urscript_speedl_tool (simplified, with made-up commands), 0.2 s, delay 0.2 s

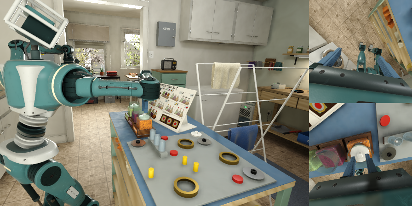R -49 316 1028, 0 100 0, 36 0 -93, 29. L -574 182 1215, 0 100 0, 88 0 -48, 110. Base. Camera 469, 1 25 97, 100 -3 0

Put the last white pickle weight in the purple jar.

right: speedl(in_tool([0.157, 0.126, -0.017, 0.00, 0.00, 0.31]), a=5)
right: rq_move(187)
left: speedl(in_tool([0.000, 0.000, 0.000, 0.00, 0.00, 0.00]), a=5)
left: rq_move(0)
set_base([0.000, 0.000, 0.00])
